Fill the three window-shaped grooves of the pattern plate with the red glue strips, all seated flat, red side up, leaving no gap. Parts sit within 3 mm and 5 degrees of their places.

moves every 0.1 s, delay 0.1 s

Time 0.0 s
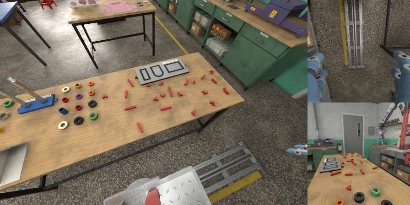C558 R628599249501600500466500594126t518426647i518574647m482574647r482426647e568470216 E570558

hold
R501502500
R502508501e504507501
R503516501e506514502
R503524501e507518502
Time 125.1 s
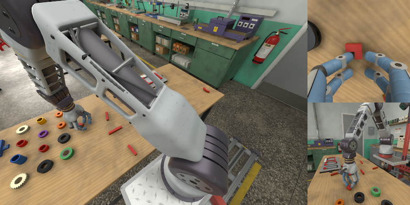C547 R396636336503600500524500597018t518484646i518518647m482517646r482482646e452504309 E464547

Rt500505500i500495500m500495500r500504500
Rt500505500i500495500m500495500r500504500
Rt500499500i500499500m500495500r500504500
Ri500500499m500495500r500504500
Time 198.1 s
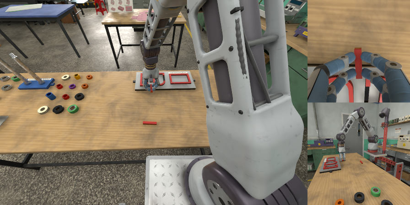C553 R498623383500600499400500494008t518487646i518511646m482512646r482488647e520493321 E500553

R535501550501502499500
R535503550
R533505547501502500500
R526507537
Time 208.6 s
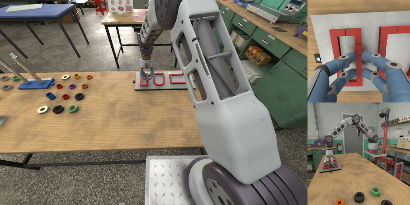C553 R487628409498600501600502502008t518488646i518512646m482513646r482489647e514513335 E500553

R499507500
R500506500t500511494m500484493
R500504500
R500502500
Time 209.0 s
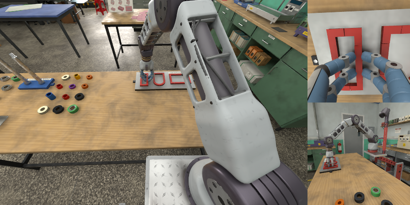C553 R487631409498600501600502502008t518488646i518512646m482513646r482489647e514514336 E500553

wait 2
R500500500t500508497i500488495m500488495r500513494
R500501500t500503499i500496499m500496499r500505499
Rt500499500i500501500m500501500r500499500
R500500500
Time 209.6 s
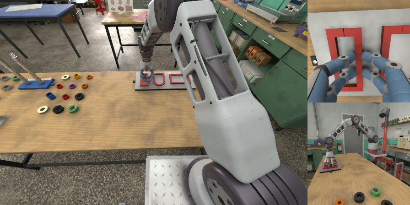C553 R487631409498600501600502502010t518487646i518513647m482514647r482488647e514514336 E500553

Rt500499500m500501500r500499500
Ri500501500r500499500
R500499500t500497500i500503500m500503500r500497500
R500495500t500493500i500508500m500507500r500491500
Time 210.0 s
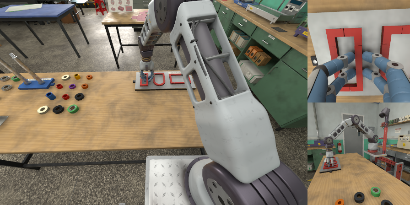C553 R487631409498600501600502502014t518485646i518515647m482515647r482486647e514514336 E500553

R500488500t500489500i500510500m500510500r500488499
R500480500t500488501i500512500m500511500r500487500
R501470500t500488501i500512500m500512500r500488500
R503462499500501500500i500509500m500509500r500491500
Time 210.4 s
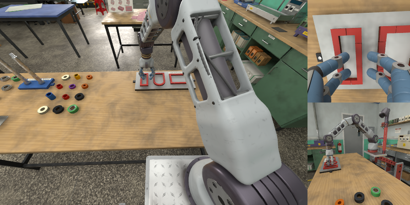C553 R487622409498600501600502502040t518472647i518527647m482527647r482473647e515510333 E500553

R512458494499503500500
R524459488499505500500
R539467481500507500500
R550477476500509499500
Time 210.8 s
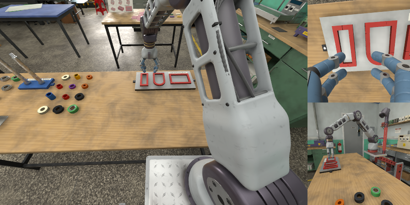C553 R497606404498600501600502495049t518468647i518532647m482532647r482467647e522497325 E500553

R555488473499511499500
R556496472499511500500
R556500472499511500500
R556499472499511499500
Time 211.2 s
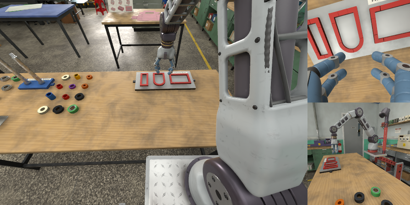C553 R521603392498600501598502479049t518468647i518532647m482532647r482467647e535486315 E500553

R555500473499511499500
R555500473499511499500
R556500472499511499500
R556499472500510499500
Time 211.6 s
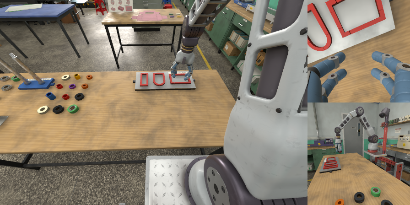C553 R545603380499600500593501463049t518468647i518532647m482532647r482467647e546479308 E500553

R555500473500510499500
R551500475499510499500
R541500480499508499500
R528500486499505499500
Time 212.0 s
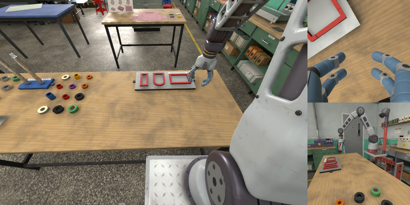C553 R567603370499600500587501450049t518468647i518533647m482532647r482467647e555476301 E500553

R514500493500503499500
R505500498
hold
R500500500
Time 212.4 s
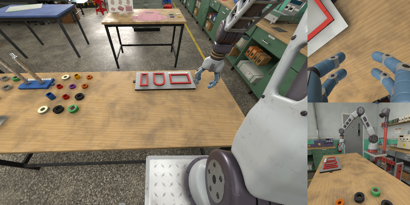C553 R571603368500600500585500448049t518468647i518533647m482532647r482467647e556476300 E500553

hold
hold
hold
hold
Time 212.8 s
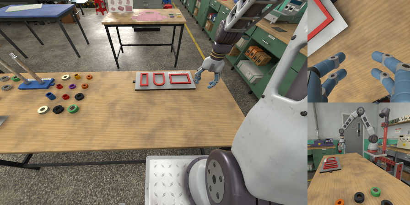C553 R570603367500600500585500448049t518468647i518533647m482532647r482467647e556476300 E500553

hold
hold
hold
hold
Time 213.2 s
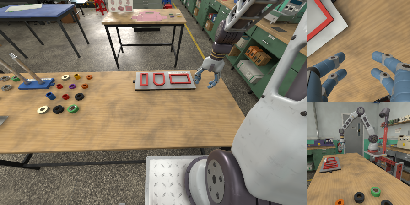C553 R570603367500600500585500448049t518468647i518533647m482532647r482467647e556476300 E500553

done
